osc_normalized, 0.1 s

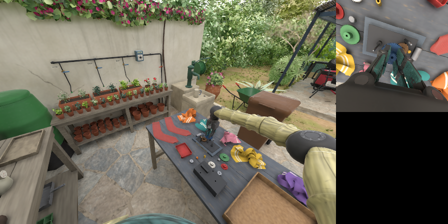R 866 199 129, 0 0 -100, 30 95 0, 17. Base. Camera 120 55 810, 65 51 -56, 62 -78 0

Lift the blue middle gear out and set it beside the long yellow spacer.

[-0.048, 0.009, 0.033, 0.000, 0.000, 0.000, 0.83, 0.000, 0.000, 0.000]
